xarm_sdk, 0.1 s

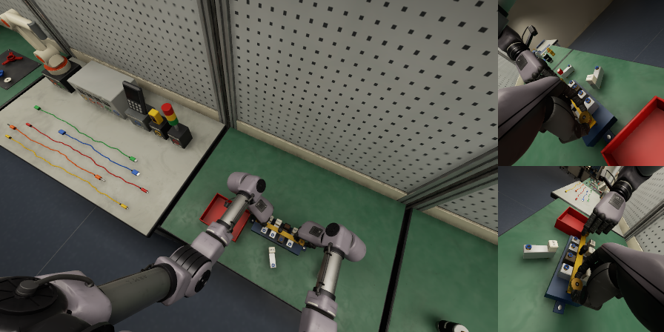R 416 -99 907, -8 0 -100, 18 98 -2, 10, tips 15 28 124, 22 62 125, 5 43 69, -11 40 61, -27 37 55. L 415 88 907, 2 -2 -100, 24 97 -1, 8, tips 13 -30 124, 22 -64 124, 5 -44 69, -11 -40 61, -27 -38 55. Base. Camera 215 29 1806, 39 21 -90, 47 -88 0
right.set_servo_cartesian([416.2, -99.0, 906.9, -179.1, -4.5, 169.5])
right.set_gripper_position(86)
right.move_thumb(14.9, 27.8, 124.2)
right.move_index(21.8, 62.0, 125.1)
right.move_middle(5.0, 43.2, 69.1)
right.move_ring(-11.4, 40.2, 61.0)
right.move_little(-27.1, 37.5, 55.4)
left.set_servo_cartesian([414.5, 87.8, 907.3, -179.3, 1.2, 166.1])
left.set_gripper_position(74)
left.move_thumb(12.8, -30.4, 123.8)
left.move_index(22.0, -64.0, 124.5)
left.move_middle(5.0, -43.6, 68.5)
left.move_ring(-11.4, -40.2, 60.7)
left.move_little(-27.2, -37.7, 55.0)
base.move(0.0, 0.0, 0.0)

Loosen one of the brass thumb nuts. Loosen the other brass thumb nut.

right.set_servo_cartesian([415.9, -96.6, 906.8, -181.0, 2.3, 196.8])
right.set_gripper_position(0)
right.move_thumb(16.8, 43.7, 119.1)
right.move_index(20.8, 49.6, 121.0)
right.move_middle(5.0, 43.2, 67.1)
right.move_ring(-11.4, 40.2, 59.1)
right.move_little(-27.0, 37.4, 54.6)
left.set_servo_cartesian([415.8, 89.0, 907.3, -180.9, -5.6, 193.6])
left.set_gripper_position(0)
left.move_thumb(17.3, -45.8, 119.1)
left.move_index(21.1, -52.7, 120.6)
left.move_middle(5.0, -43.6, 66.5)
left.move_ring(-11.4, -40.7, 58.6)
left.move_little(-27.1, -38.7, 53.3)
base.move(0.0, 0.2, 0.0)
